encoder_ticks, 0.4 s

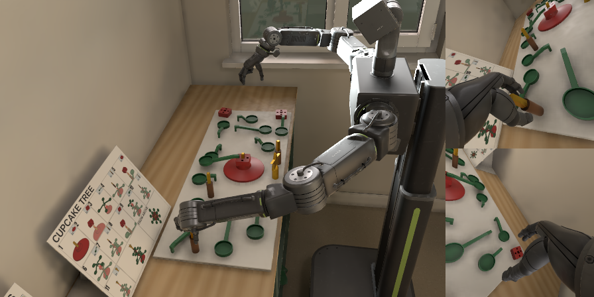R joints 80 79 -72 100 92 -62 -5, 522 -380 215, 0 0 -100, 91 42 0, 72, tips 12 -3 105, 20 81 105, 6 81 105, -8 33 55, -18 33 50. L joints 84 57 -101 53 135 -61 -77, 587 417 85, 3 -1 -100, -55 84 -2, 42, tips 13 -12 105, 20 -66 105, 5 -66 106, -8 -34 51, -18 -33 47. Torso joints 735. Base. Camera 249 1221 991, 22 -79 -57, -97 -21 -8
2958,2944,1234,3182,3099,1343,1995,72,12,-3,105,20,81,105,6,81,105,-8,33,55,-18,33,50,3004,2701,903,2650,3589,1358,1170,42,13,-12,105,20,-66,105,5,-66,106,-8,-34,51,-18,-33,47,735,0,0,2048

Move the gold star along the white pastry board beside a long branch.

2958,2945,1233,3183,3099,1343,1995,72,13,-3,105,20,81,105,5,82,105,-8,33,56,-17,33,50,3097,2771,878,2820,3518,1381,1313,42,13,-12,105,20,-66,105,6,-67,106,-9,-34,55,-17,-32,49,735,0,0,2048
